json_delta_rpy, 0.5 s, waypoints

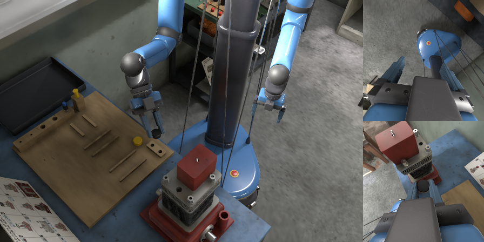R 538 -99 1090, 48 52 -71, 73 -69 -1, 30. L 160 216 892, 0 0 -100, 0 -100 0, 94. Base. Camera 1188 216 2040, -59 -21 -78, -35 93 2

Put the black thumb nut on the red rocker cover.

{"right": {"position": {"x": 43.8, "y": 103.4, "z": 56.0}, "rotation": {"roll": 0.2, "pitch": -0.3, "yaw": 2.3}, "grip": 0.22}, "left": {"position": {"x": 0.0, "y": 0.1, "z": 0.0}}, "base": {"forward": -0.1, "left": 0.0, "turn_left": 0.0}}
